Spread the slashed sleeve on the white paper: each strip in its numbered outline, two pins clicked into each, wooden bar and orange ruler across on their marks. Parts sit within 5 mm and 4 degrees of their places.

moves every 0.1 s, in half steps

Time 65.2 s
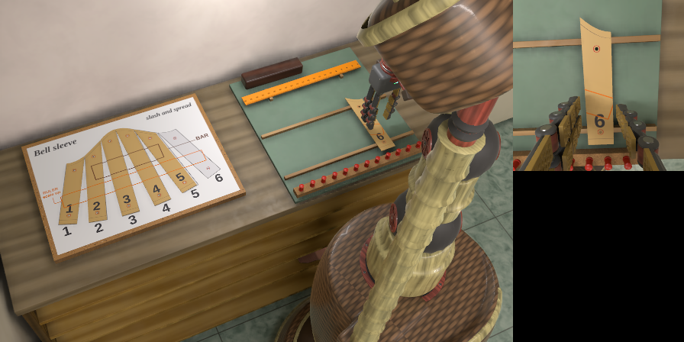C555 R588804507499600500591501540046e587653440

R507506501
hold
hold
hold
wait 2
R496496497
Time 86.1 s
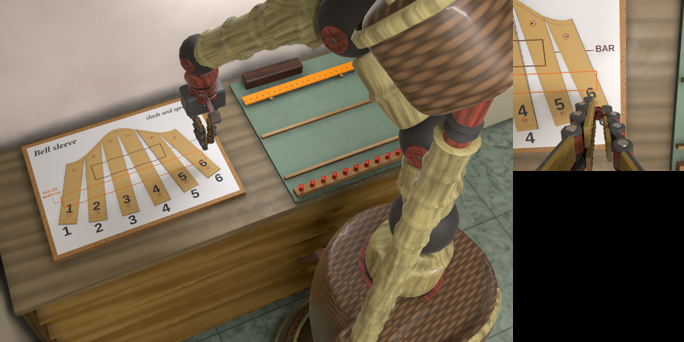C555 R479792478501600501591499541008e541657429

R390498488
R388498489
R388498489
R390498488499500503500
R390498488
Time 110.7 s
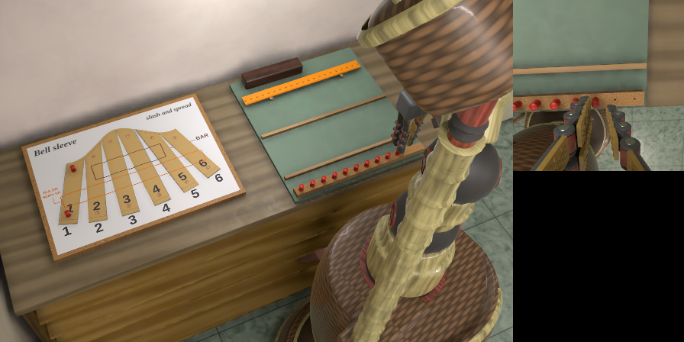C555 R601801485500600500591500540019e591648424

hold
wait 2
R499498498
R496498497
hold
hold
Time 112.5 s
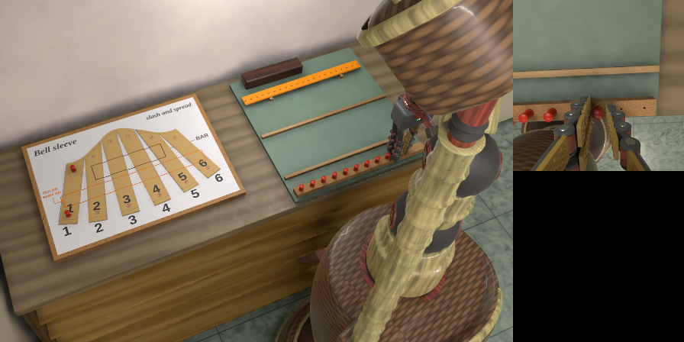C555 R600810485500600500591500540019e592652431

hold
R501496497500500500481
hold
hold
hold
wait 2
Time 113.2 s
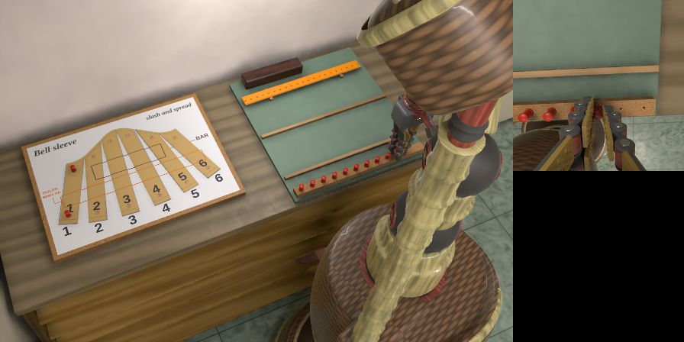C555 R600810485500600500591500541010e592652431

hold
hold
hold
hold
hold
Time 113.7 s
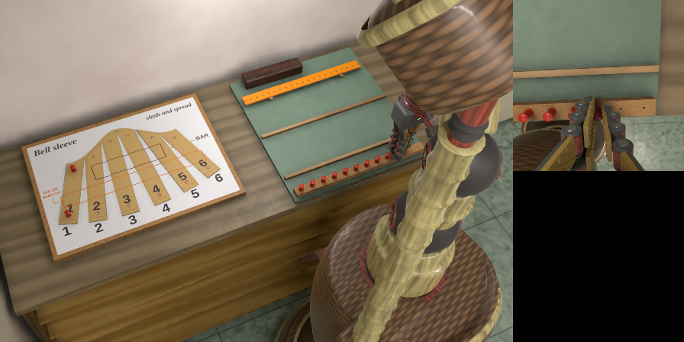C555 R600810485500600499591500541008e592652431

hold
R499486498
R499472498
R493452499
R481438498
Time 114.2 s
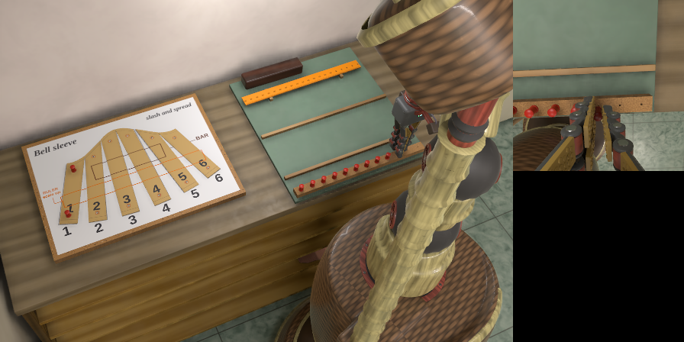C555 R600805485500600500591500540008e591649427

R452436496
R422444495
R401460496
R390474497
R387486496
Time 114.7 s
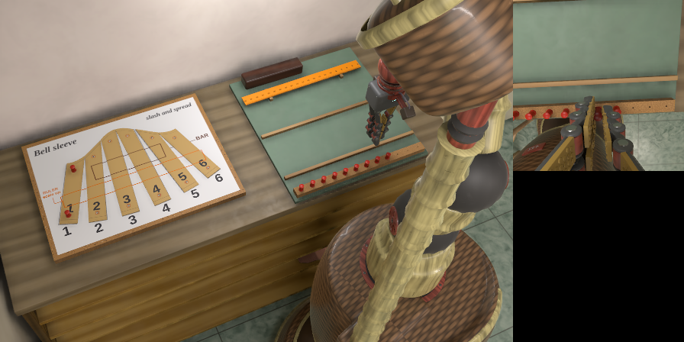C555 R580793484502600500591499540008e585645417

R387490496
R387494496
R387498496500500504500
R386500497
R386498497
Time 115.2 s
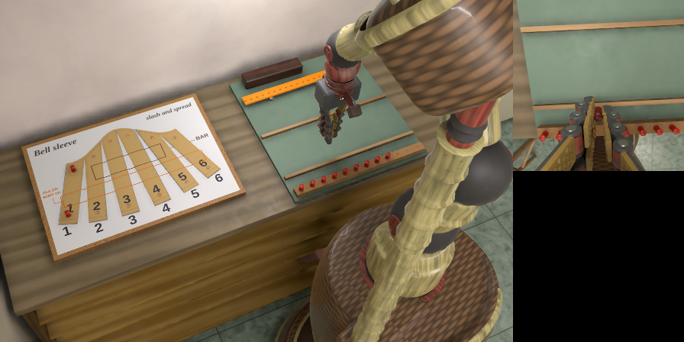C555 R551792484501600500591499540008e577646419

R387498496
R387498496
R387500496
R387498496
R387498496
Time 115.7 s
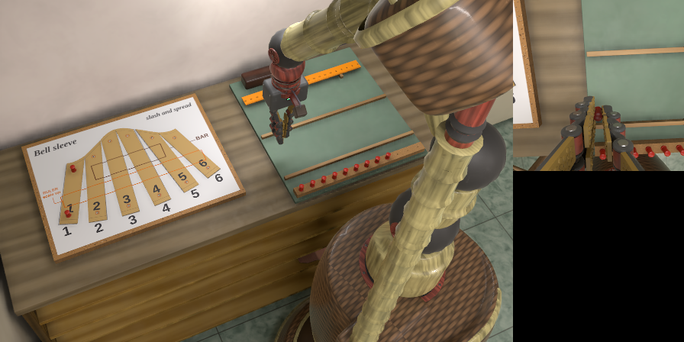C555 R522792483501600500591499540008e565648424

R388498498
R388500498
R386500498
R387498496
R388498498
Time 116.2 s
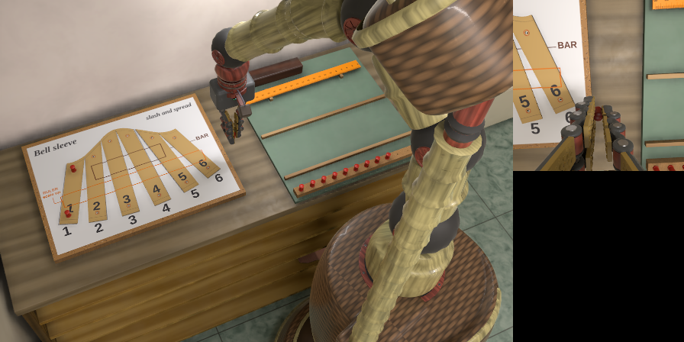C555 R492792482501600500591499540008e550654429

R388498498
R388498498
R388498498
R390498497
R390498497
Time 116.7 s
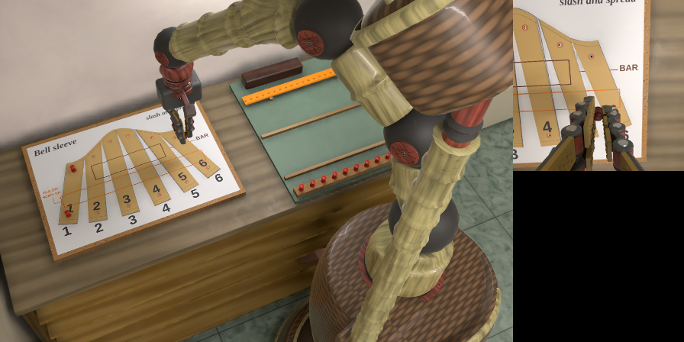C555 R463792482501600500591499540008e533662433

R390500497
R390500497
R390502497
R390506497
R393512498
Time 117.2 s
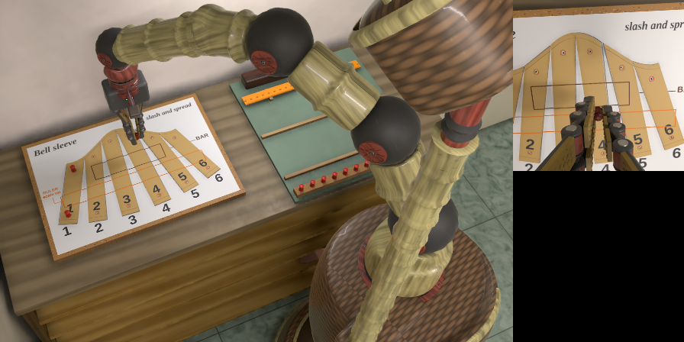C555 R433793481501600500591499540008e515675436

R395520497
R402526498
R417532497
R437534499
R460528499
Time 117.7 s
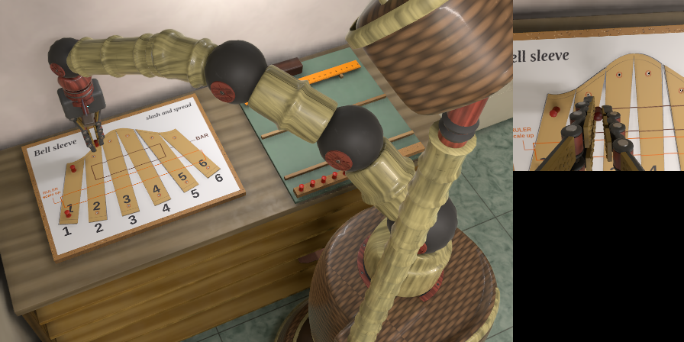C555 R409801481501600500591499540008e499695438

R477520498
R491508500
hold
hold
hold
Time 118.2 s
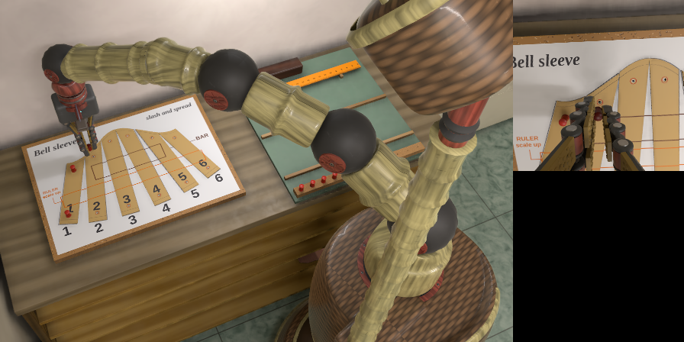C555 R406804481500600500591500540008e496699438

hold
hold
hold
R504494500
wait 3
R504506500
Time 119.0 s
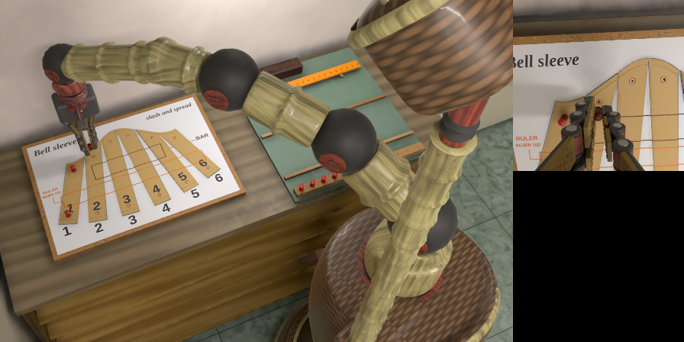C555 R406804481500600500591500540008e496699438

R505514502
R505520502
R503516501
R502512499
R502508499
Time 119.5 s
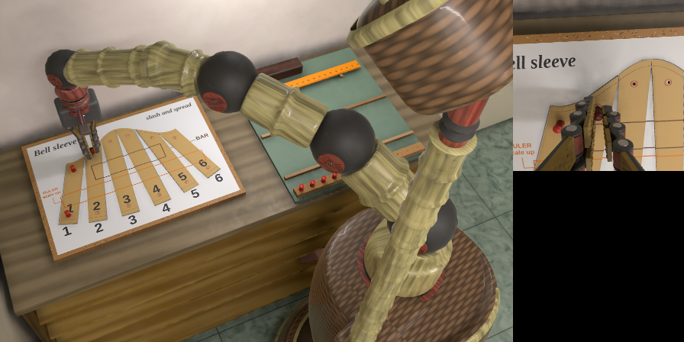C555 R407809481500600500591500540008e496701439

R502508499
R504512498
R505514497
R506514499
R506518499
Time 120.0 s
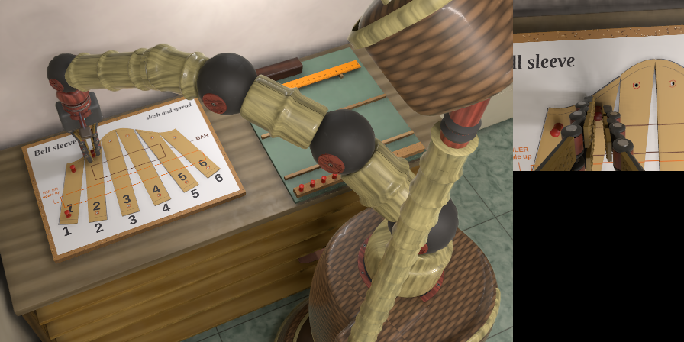C555 R407811481500600500591500540008e495702439

R508520498
R507518497
hold
hold
R505506497
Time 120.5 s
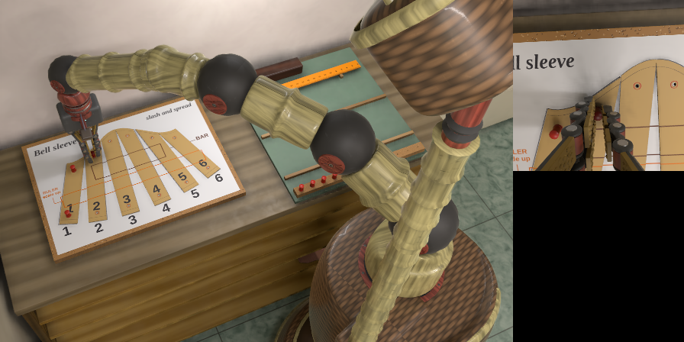C555 R407812481499600501591500540008e495703439

R502498499499500498511
hold
R502496499
hold
hold
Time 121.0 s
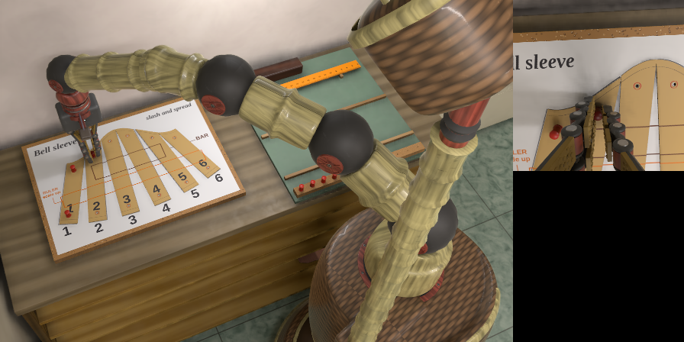C555 R406812481501600500591499541010e495703439

hold
R504494500
hold
hold
R502484499
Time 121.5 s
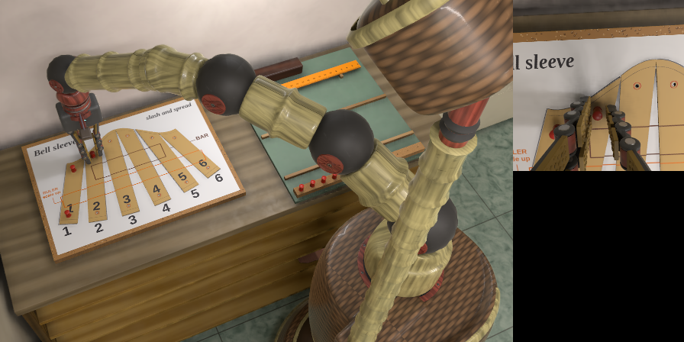C555 R407812481500600500591500541019e495703439

R504470498
R509448500
R520434500
R547426500
R577434499
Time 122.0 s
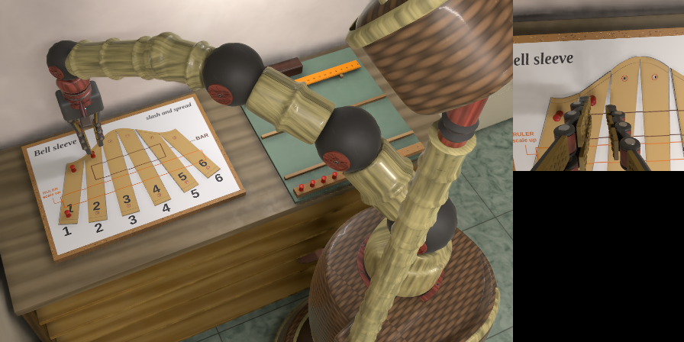C555 R411800481500600500591500540019e500693438

R600450501
R611466501
R615482501
R615490501
R618494502
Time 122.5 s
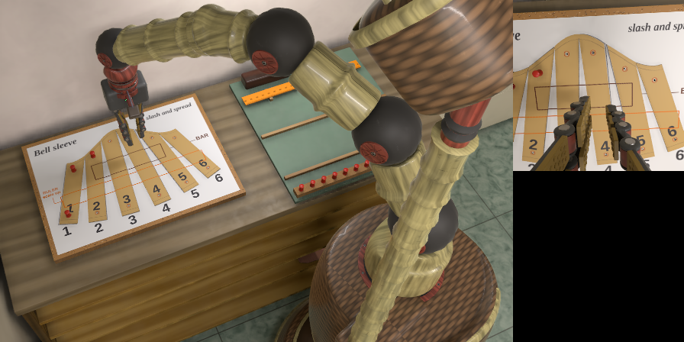C555 R438793481499600500591500540019e519672435

R618496502
R617496500
R615498501
R615496501
R618498502
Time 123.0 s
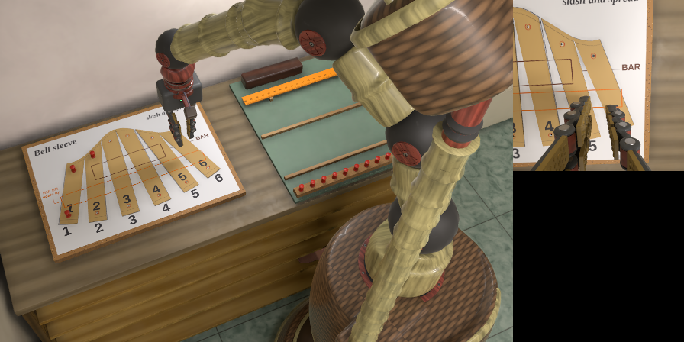C555 R468792481499600500591501541019e537660432

R617496500
R617498500
R615496501
R616498503
R616496503
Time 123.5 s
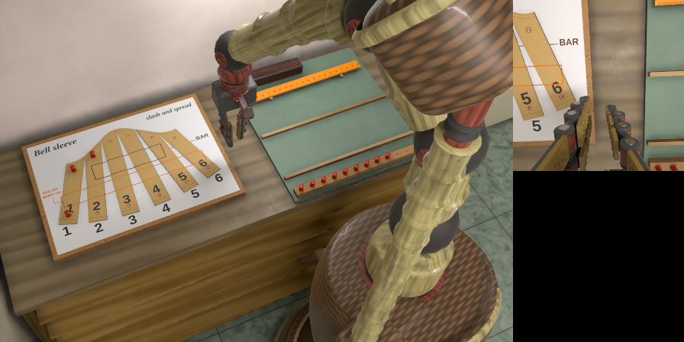C555 R498792481499600500591501540019e554652427

R618496502
R615496501
R615498501
R616498503
R618498502
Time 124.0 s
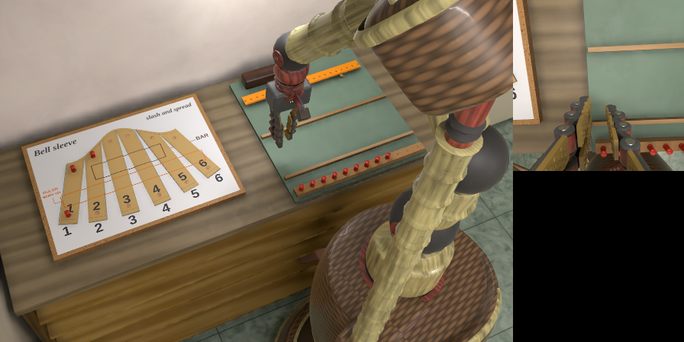C555 R528792481499600500591501541019e569647422

R618496502
R616496503
R616498503
R616500503
R616502503
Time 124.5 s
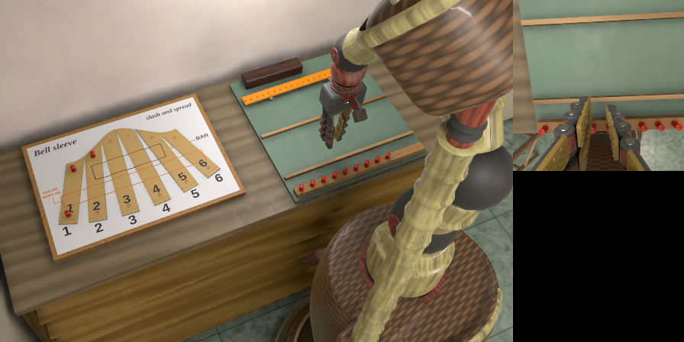C555 R558793481499600500591501541019e580645416

R616506503
R616514503
R612518502
R596522501
R576526502
